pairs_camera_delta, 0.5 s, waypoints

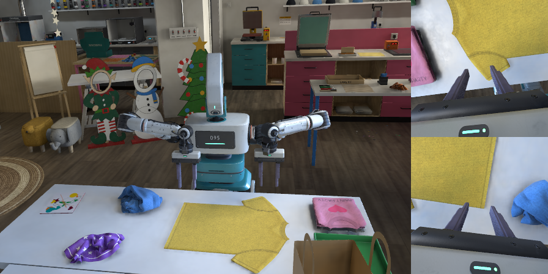R -88 231 1818, 2 98 22, -98 -2 17, 59. L 291 212 1752, 5 93 37, -99 -2 17, 59. Base. Camera 1725, -4 -93 -35

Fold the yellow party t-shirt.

R: position x=+7 y=+35 z=+19 rotation rx=+3.2 ry=+0.0 rz=-0.9 grip=-18 | L: position x=-27 y=+38 z=+100 rotation rx=+3.0 ry=+0.2 rz=-0.3 grip=-18 | base forward=+0 left=+0 turn_left=+0.0
